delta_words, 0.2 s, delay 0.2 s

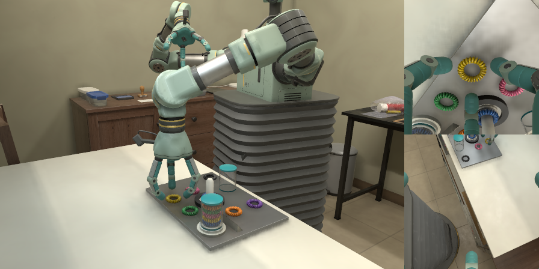R -56 62 1179, 12 65 -75, -92 35 15, 142, tips 0 -82 147, 71 41 147, -71 41 147. L -66 350 717, 0 100 0, -18 0 98, 50, tips 0 33 147, 29 -16 146, -29 -17 147. Camera 388, 0 28 96, 100 -1 0

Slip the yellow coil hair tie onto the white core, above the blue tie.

R right 0 L right 1 down 15 close 15t500491500i494503500m508505500
